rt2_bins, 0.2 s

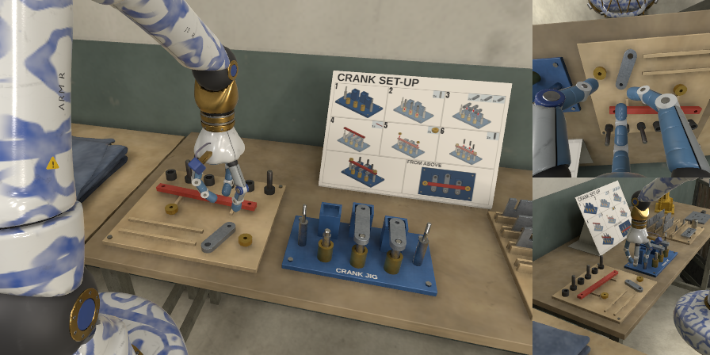R 447 -42 113, -1 1 -100, 56 83 0, 36, tips 0 -43 147, 15 9 147, -15 8 147. Base. Camera -106 -269 537, 81 20 -54, 24 -97 0

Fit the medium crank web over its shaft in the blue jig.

0 126 144 101 126 126 163 189 128 128 128 128 128 128 128 128 128 128 128 128
